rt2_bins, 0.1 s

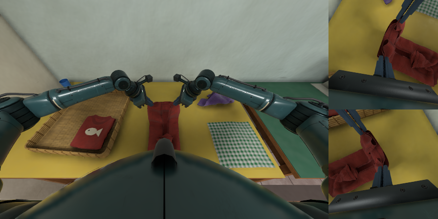R 513 -62 160, 26 43 -86, 95 -26 16, 3. L 508 71 159, 25 -44 -86, -96 -24 -15, 3. Base. Head 0 50. Camera 106 0 588, 64 0 -77, 0 -100 0

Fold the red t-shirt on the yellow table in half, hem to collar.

0 116 128 131 127 126 136 255 115 128 131 128 127 121 255 128 128 128 128 128
